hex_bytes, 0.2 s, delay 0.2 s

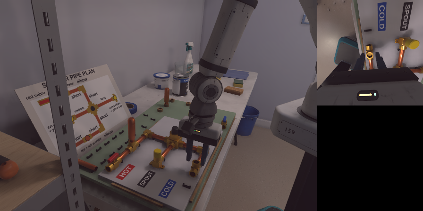R 123 405 535, -1 100 0, -89 0 45, 32. Base. Camera 509, 1 40 91, 100 -3 0

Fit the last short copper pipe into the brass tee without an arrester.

8E99A774C7F9801A53C2A800800800
